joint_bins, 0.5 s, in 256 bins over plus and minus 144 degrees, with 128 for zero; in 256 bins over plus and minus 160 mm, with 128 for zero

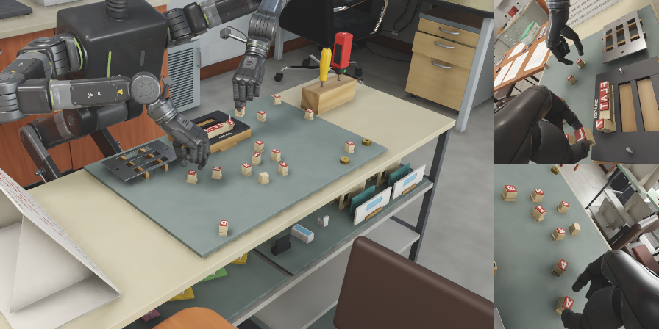R joints 114 46 -92 104 80 -59 29, 580 -129 61, -1 1 -100, 83 55 0, 15, tips 15 26 124, 15 68 125, 6 43 74, -10 40 66, -22 39 59. L joints 141 52 -117 114 117 -43 -10, 493 118 111, 4 -6 -100, -46 89 -7, 6, tips 15 -32 123, 16 -61 125, 6 -45 64, -10 -42 56, -22 -41 51. Torso joints 125. Base. Camera 1498 -897 793, -59 62 -52, 70 71 4

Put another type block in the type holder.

128 128 128 128 128 128 127 39 128 128 128 128 128 128 128 128 128 128 128 128 128 128 128 134 118 127 140 95 124 189 0 128 128 128 128 128 128 128 128 128 128 128 128 128 128 128 128 128 128 128
